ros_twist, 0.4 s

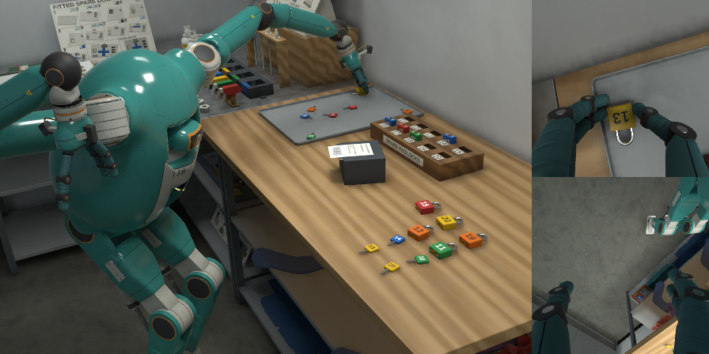R 202 -464 254, 0 0 -100, 0 100 0, 126, tips 0 -75 146, 12 74 147, -12 74 147. L 409 820 33, 32 27 -91, 45 -89 -10, 32, tips 0 25 145, 12 -23 146, -12 -26 147. Base. Camera 1010 -1365 818, -38 81 -45, 92 39 -8

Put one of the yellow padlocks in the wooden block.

right_twist: {linear: {x: 0.000, y: 0.000, z: 0.000}, angular: {x: 0.00, y: 0.00, z: 0.00}}
right_gripper: {position: 0.126}
right_thumb: {thumb_x: 0.000, thumb_y: 0.000, thumb_z: 0.000}
right_index: {index_x: 0.000, index_y: 0.000, index_z: 0.000}
right_middle: {middle_x: 0.000, middle_y: 0.000, middle_z: 0.000}
left_twist: {linear: {x: 0.019, y: -0.019, z: 0.000}, angular: {x: 0.00, y: 0.00, z: 0.00}}
left_gripper: {position: 0.016}
left_thumb: {thumb_x: 0.000, thumb_y: -0.004, thumb_z: -0.001}
left_index: {index_x: 0.000, index_y: 0.005, index_z: 0.001}
left_middle: {middle_x: 0.000, middle_y: 0.006, middle_z: -0.001}
cmd_vel: {linear: {x: 0.000, y: 0.000}, angular: {z: 0.000}}
